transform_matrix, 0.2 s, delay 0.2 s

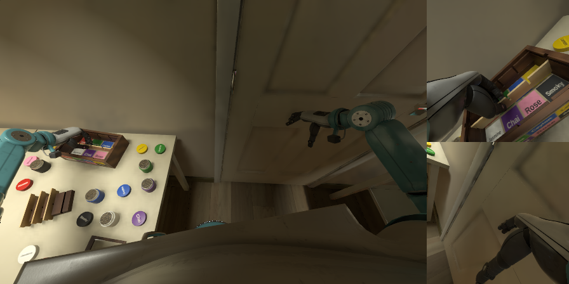R 423 -400 140, 0 0 -100, 96 29 0, 96, tips 15 -12 123, 21 106 124, 4 106 125. L 565 487 49, 5 -1 -100, -95 31 -5, 0, tips 15 -38 124, 24 -52 125, 6 -53 125. Base. Head -9 57. Camera 130 -11 621, 53 -8 -84, -16 -99 0
right matrix: -0.294 0.956 0.000 0.423 0.956 0.294 0.001 -0.400 0.001 0.000 -1.000 0.140; gripper: 0.096; thumb: 0.015 -0.012 0.123; index: 0.021 0.106 0.124; middle: 0.004 0.106 0.125
left matrix: -0.315 -0.948 0.048 0.565 -0.949 0.315 -0.014 0.487 -0.001 -0.050 -0.999 0.049; gripper: 0.000; thumb: 0.015 -0.038 0.124; index: 0.024 -0.052 0.125; middle: 0.006 -0.053 0.125
base: 0.000 0.000 0.000
head: -0.157 0.999

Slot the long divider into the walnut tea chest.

right matrix: -0.294 0.956 0.002 0.423 0.956 0.294 0.001 -0.400 0.001 0.002 -1.000 0.140
left matrix: -0.309 -0.950 0.042 0.565 -0.951 0.309 -0.007 0.488 -0.007 -0.042 -0.999 0.043; thumb: 0.017 -0.050 0.119; index: 0.022 -0.047 0.123; middle: 0.006 -0.048 0.122
